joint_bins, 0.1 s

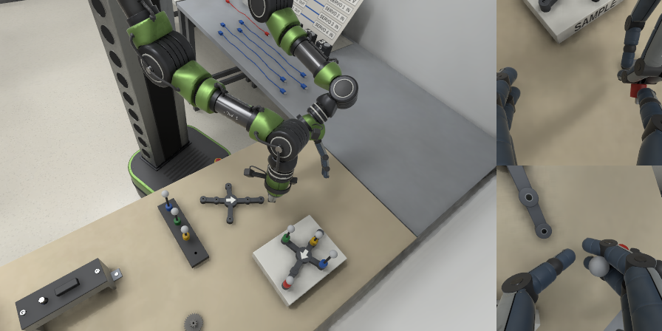R joints -3 26 63 -13 -82 -118, 608 -164 63, -23 35 -91, -49 76 42, 7, tips 0 -13 146, 12 12 147, -12 12 147. L joints -15 35 45 52 -91 26, 648 -83 97, 31 -53 -79, -87 -50 0, 126, tips 0 75 145, 12 -74 147, -12 -74 147. Torso joints 715. Base. Camera 769 -585 753, -30 51 -81, 79 61 9

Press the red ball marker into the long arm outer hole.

128 128 128 128 128 128 16 128 128 128 128 128 128 128 128 128 128 128 127 128 129 127 255 128 128 128 128 128 128 128 128 128 128 128 128 128
